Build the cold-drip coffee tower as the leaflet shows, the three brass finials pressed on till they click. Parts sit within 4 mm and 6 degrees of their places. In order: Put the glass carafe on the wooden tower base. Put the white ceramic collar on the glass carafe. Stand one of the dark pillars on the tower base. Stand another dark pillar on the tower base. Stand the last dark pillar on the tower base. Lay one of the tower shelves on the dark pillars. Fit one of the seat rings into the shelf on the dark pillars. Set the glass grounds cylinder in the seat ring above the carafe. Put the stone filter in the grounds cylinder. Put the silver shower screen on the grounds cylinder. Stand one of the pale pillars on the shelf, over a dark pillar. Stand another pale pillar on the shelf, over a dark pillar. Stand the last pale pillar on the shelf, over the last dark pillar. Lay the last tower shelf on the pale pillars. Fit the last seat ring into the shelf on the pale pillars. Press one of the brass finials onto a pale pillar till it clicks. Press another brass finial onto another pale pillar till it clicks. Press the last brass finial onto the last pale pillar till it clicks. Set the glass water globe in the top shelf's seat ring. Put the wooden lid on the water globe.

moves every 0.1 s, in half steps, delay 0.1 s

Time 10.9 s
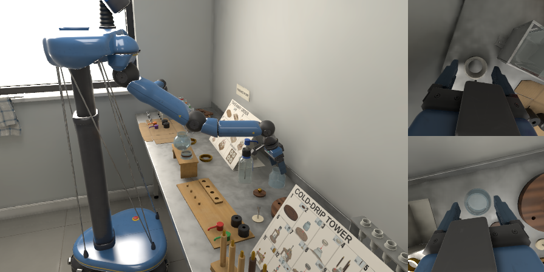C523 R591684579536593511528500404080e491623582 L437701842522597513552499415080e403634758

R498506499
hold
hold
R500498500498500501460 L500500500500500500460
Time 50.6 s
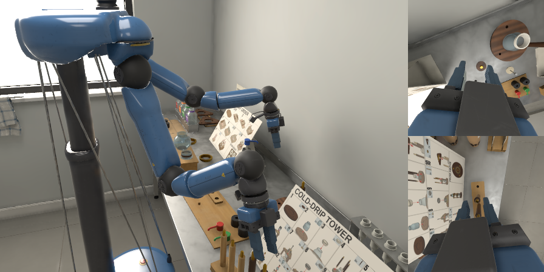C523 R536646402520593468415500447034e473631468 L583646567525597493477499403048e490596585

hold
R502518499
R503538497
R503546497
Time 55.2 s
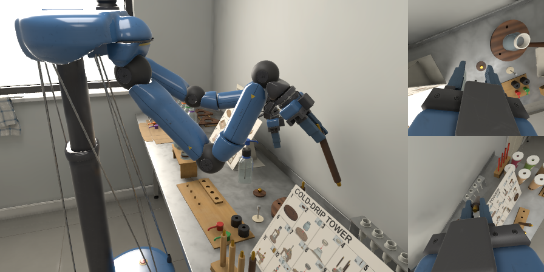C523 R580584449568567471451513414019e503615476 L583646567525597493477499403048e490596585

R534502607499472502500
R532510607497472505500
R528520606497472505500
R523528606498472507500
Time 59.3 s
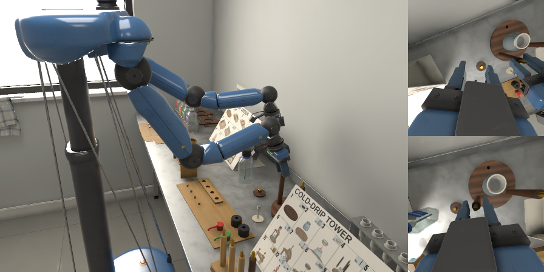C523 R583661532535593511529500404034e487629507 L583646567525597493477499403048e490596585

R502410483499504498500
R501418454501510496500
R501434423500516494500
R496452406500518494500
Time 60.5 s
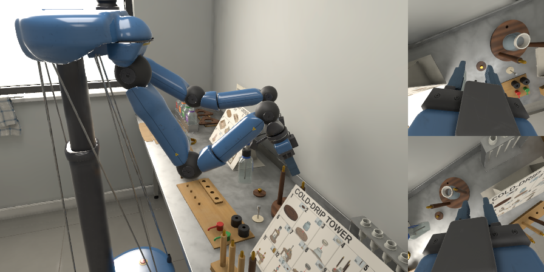C523 R575631480547588495490499400034e487630491 L583646567525597493477499403048e490596585

R460498401500524500500
R457504404498524501500
R450506403498526501500
R447508406501526502500
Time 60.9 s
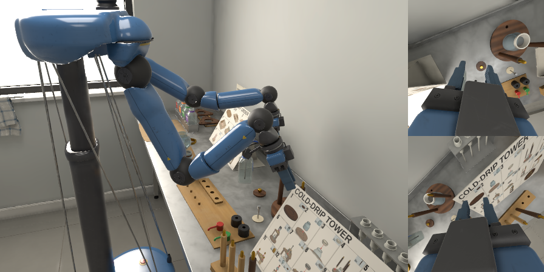C523 R565632458546588486472499404034e481632484 L583646567525597493477499403048e490596585

R445514409501526504500
R442518410501526504500
R438520413501526504500
R435524418503526505500
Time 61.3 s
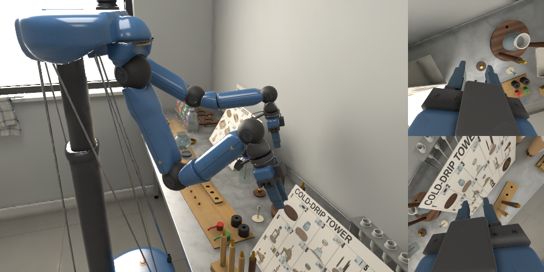C523 R552635437540589479454500411034e475634479 L583646567525597493477499403048e490596585

R434528420504524507500
R433532424504524507500
R435534432504524507500
R447530448504520507500
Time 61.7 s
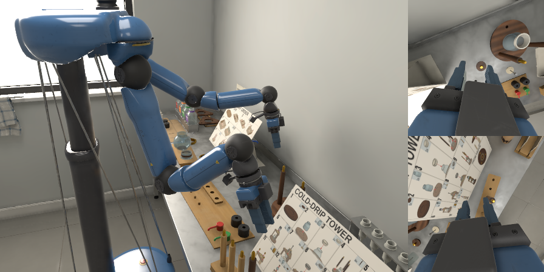C523 R538642420532591475438500422034e469635475 L583646567525597493477499403048e490596585

R462522464503514505500
R479512483
hold
hold
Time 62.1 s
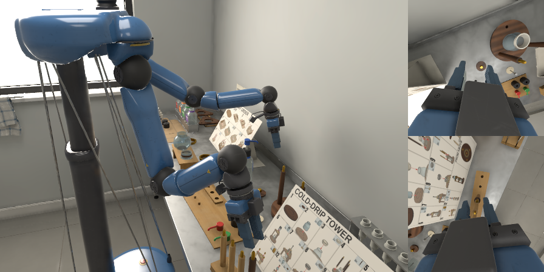C523 R531646413527593475431500427034e466635474 L583646567525597493477499403048e490596585

hold
R504518499
R503538497
R501546498
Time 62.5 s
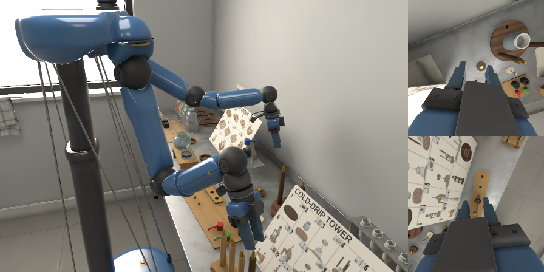C523 R531649413527593475432500427034e466636474 L583646567525597493477499403048e490596585

R500546500
R500546500
R500544500
R500536500
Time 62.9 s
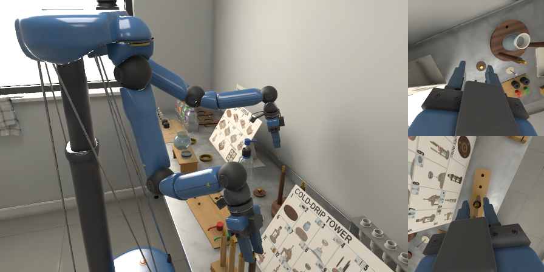C523 R531659413527593475432500427034e463637477 L583646567525597493477499403048e490596585

R498530501
R498516501
R500504500
hold
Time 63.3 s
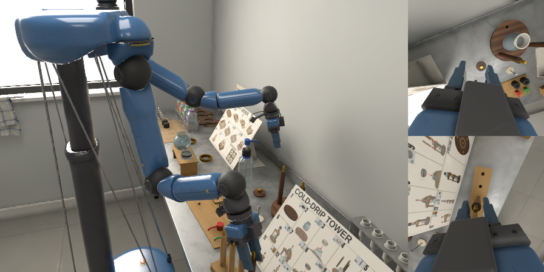C523 R531664413527593475432500427034e461638479 L583646567525597493477499403048e490596585

R500500500500500500466
hold
hold
hold
hold
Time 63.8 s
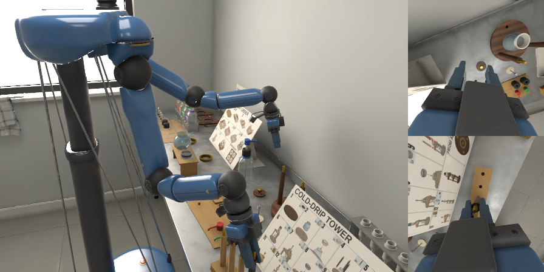C523 R531665413527593475432500427019e461638479 L583646567525597493477499403048e490596585

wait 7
R500478500
R500454500
R503440497498500499500
R510434491495500497500
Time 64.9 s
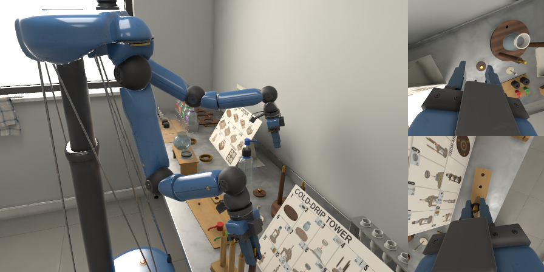C523 R531660413527593474432500427019e462637478 L583646567525597493477499403048e490596585

R526420479492500492500
R540408471491498488500
R546402471488498487500
R547400475488498485500
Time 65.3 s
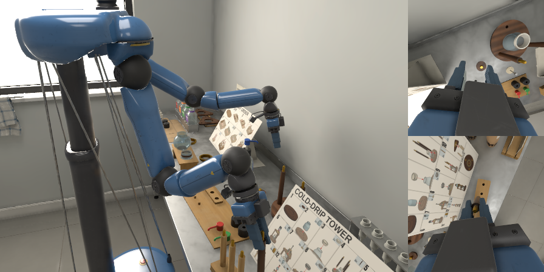C523 R537642409532590470432500427019e469634471 L583646567525597493477499403048e490596585

R548400486488496485500
R550400495488494487500
R553402507488492487500
R558406518490492486500
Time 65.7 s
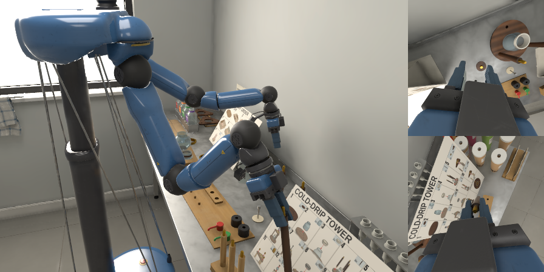C523 R548620405543583463434500425019e479628464 L583646567525597493477499403048e490596585

R566416531493490487500
R571428542493488489500
R574442555496486491500
R577454565498484492500
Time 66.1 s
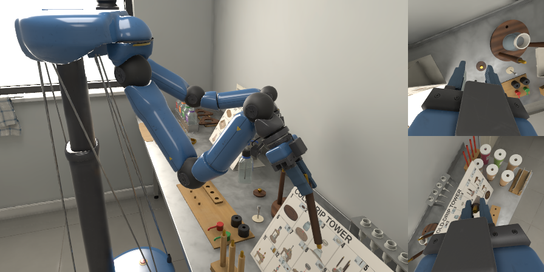C523 R562602411553576461440501420019e491620462 L583646567525597493477499403048e490596585

R577470573499482496500
R576484577499482498500
R572496580502484499500
R572506585504484501500
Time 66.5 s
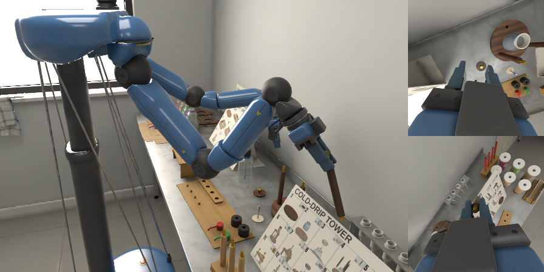C523 R580595427559574468451502413019e501615467 L583646567525597493477499403048e490596585

R568516586503484503500
R564522587503484505500
R558528588503484505500
R554532587503484505500
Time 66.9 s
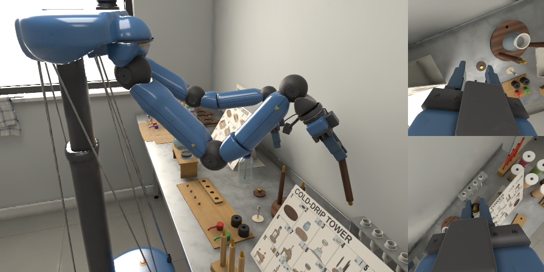C523 R595598446561576477462503408019e507612476 L583646567525597493477499403048e490596585

R548538589504484507500
R546542589502484508500
R540546591502486508500
R536548590503486510500
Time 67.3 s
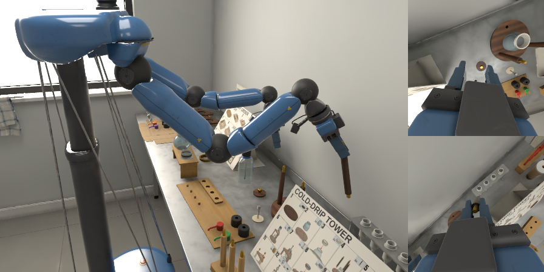C523 R607607466558580486473503404019e511610484 L583646567525597493477499403048e490596585

R531552589503486510500
R525556591501486510500
R519558590501488510500
R517560589501488510500
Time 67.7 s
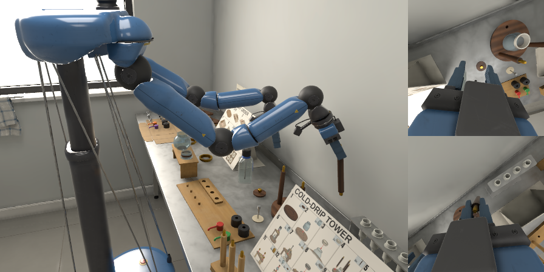C523 R614619486553585493483502401019e513608493 L583646567525597493477499403048e490596585

R512564586501486510500
R505566583501486510500
R499568583500488508500
R496572580498488509500
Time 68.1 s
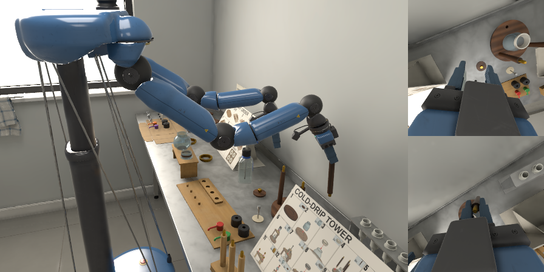C523 R617634505546589498493501400019e514606501 L583646567525597493477499403048e490596585

R490576575499488511500
R486574568499490511500
R487564547500492506500
R491548529501494504500
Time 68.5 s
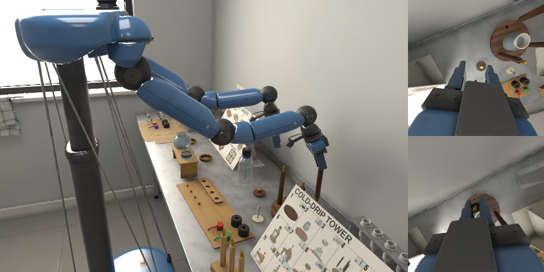C523 R616651522539592500501500400019e514605508 L583646567525597493477499403048e490596585

R493524512501498502500
R497504503
hold
hold
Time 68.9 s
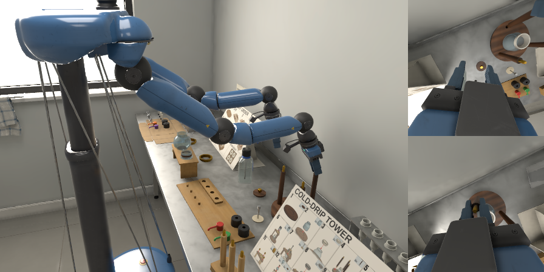C523 R615657526538593501503500400019e514605510 L583646567525597493477499403048e490596585

R498510499
R498520499
R498522499
R499518498
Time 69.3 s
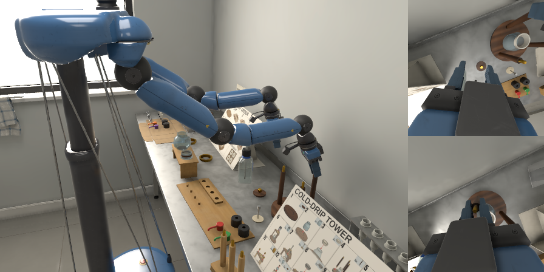C523 R614660526538593501503500400019e514606510 L583646567525597493477499403048e490596585

R498520499
R498518501
R500510500
hold
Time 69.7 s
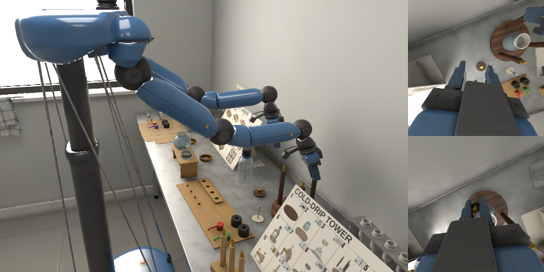C523 R614665525538593501503500400019e513606509 L583646567525597493477499403048e490596585

hold
R500500500501500502515
hold
R498500501500500500500
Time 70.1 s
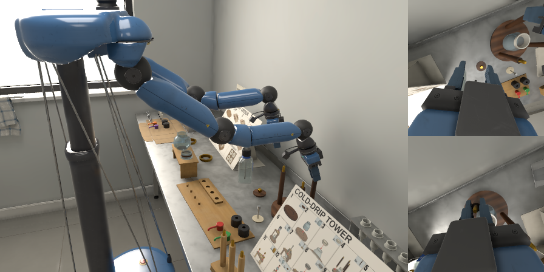C523 R614665525537593501503500400019e514605509 L583646567525597493477499403048e490596585

hold
hold
hold
R500494500 L499498502
R500472500 L494490518500492500500
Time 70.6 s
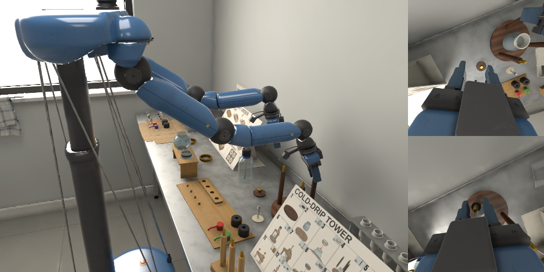C523 R614665525537593501503500400034e514605509 L583646567525597493477499403048e490596585

R498448501 L489482538501484502500
R486430508499498498500 L480478559499478502500
R470426518501496498540 L472476575499472502500
R440448530501490498540 L463484580499468502500
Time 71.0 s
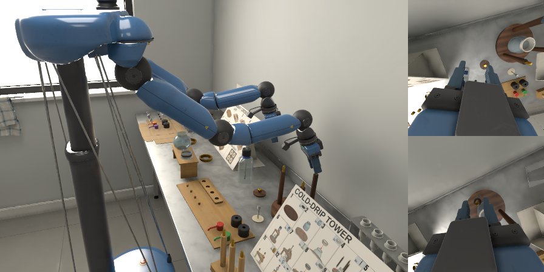C523 R612653526538592502504500400034e513607510 L580643577524597496490498401048e488599588

R414476541501486496540 L458490577499466502500
R401492542499486498540 L453498574499466504500
R398498539500484500540 L450502571501468504500
R396502535501482502528 L445510568501468502500
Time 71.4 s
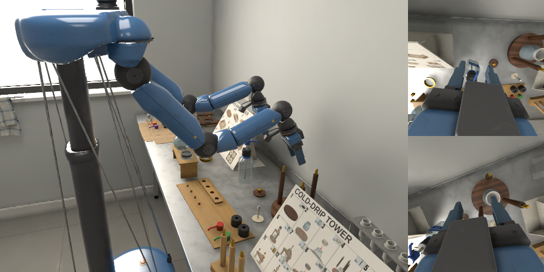C523 R594647535540592506514500401074e500619511 L570641594523597501516497401048e482608596

R395506533499482502500 L443518566499468502500
R395510533497482505500 L438526564499468502500
R393514532498480507500 L436532562501468502500
R393520532497478511500 L437542553501470502500
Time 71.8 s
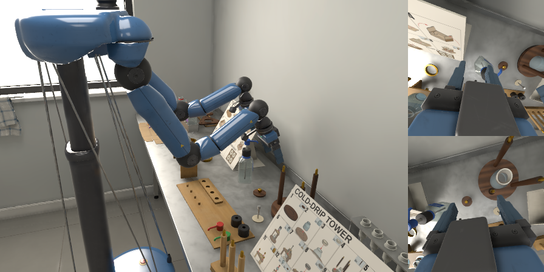C523 R571648543537592511528500404094e485630511 L557645609521598505540497408048e473618601

R395528533493478514500 L445548543501474502500
R401540534492476517500 L462548528501482502500
R408554536491474521500 L479540516501492502500
R425568536490476523500 L493522506
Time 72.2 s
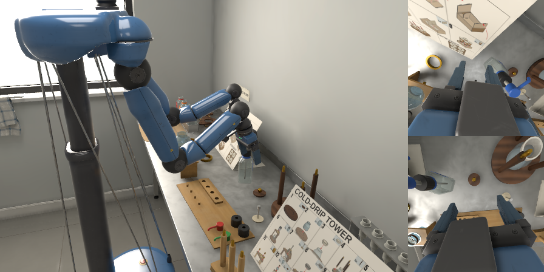C523 R548655550525596511545499411094e472635510 L547655617518598509555497416048e462626604

R440576532488480524500 L500508500
R460568521490486519500
R477554508493492512500
R488528501
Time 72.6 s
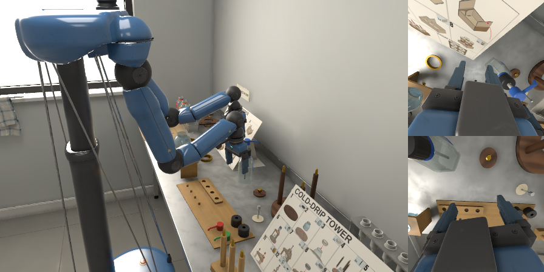C523 R537671556509599506556500417094e468636511 L546657617518598509555498416048e461627604

hold
R500500500
R500500500
hold
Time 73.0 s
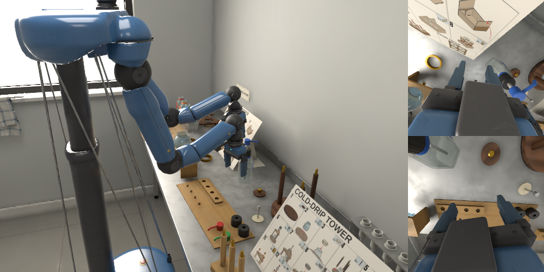C523 R536673556507600505557500418094e467637511 L546657617518598509555498416048e461627604

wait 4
B500501500
B500505500
L500500500 B500512500
B500519500
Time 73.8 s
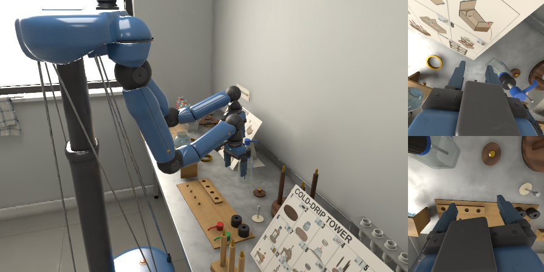C523 R535673557507600505557500418094e467637512 L546657618518598509555498416048e461627605

B500525500
B500531500
B499536501
B499541501
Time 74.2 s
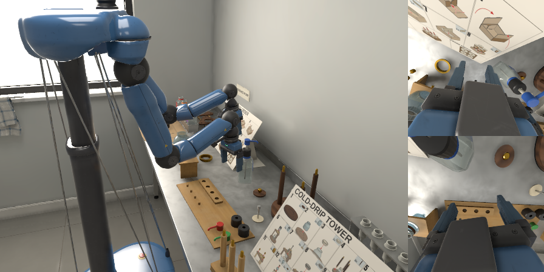C523 R532673569507600505557500418094e464637522 L543657630518598509555498416048e458627615

B500545500
B500550500
B499553500
B499556501
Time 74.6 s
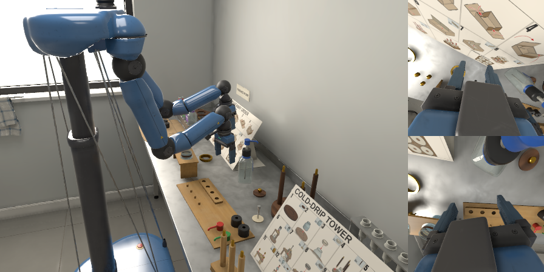C523 R526673589507600505557500418094e458637541 L536657650518598509555498416048e452627634

B500558501
B500560501
B499562500
B499563500
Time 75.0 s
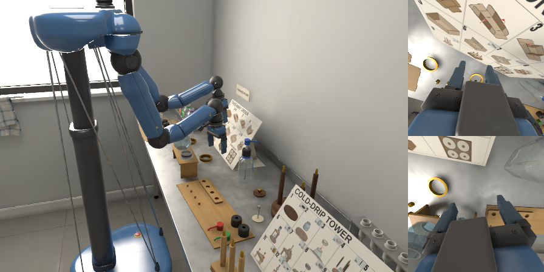C523 R518673614507600505557500418094e450637566 L528657676518598509555498417048e444627659

B500563500
B500561501
B499560501
B499558501
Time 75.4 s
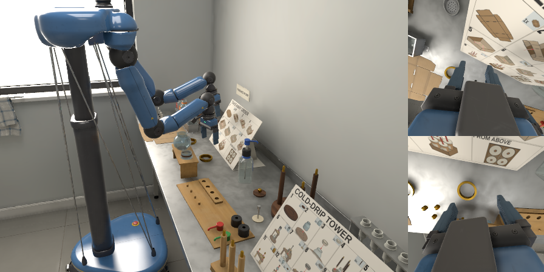C523 R509673642507600505557500418094e442637593 L520657703518598509555498417048e435627686

B500556500
B500553500
B499549500
B499544501
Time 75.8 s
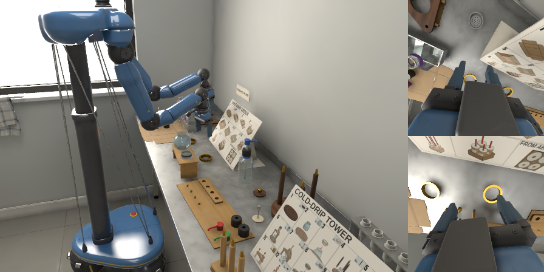C523 R502673665507600505557500418094e434637617 L512657726518598509555498417048e428627710

B500540501
B500536500
B500530500
B500524500
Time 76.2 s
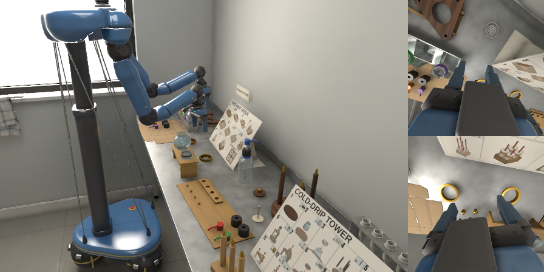C523 R497673682507600505557500418094e429637635 L507657743518598509555497417048e422627727

B500518500
B500512500
hold
hold
